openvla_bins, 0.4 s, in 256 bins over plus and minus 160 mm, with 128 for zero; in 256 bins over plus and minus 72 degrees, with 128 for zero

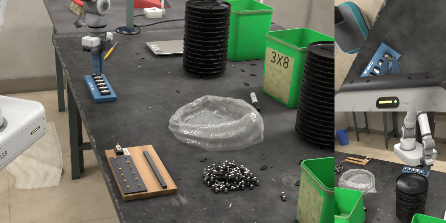R -236 -145 1695, -3 91 41, 53 -33 78, 9. Camera 1385, 3 -91 -42

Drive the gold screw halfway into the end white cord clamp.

128 128 128 130 46 91 23
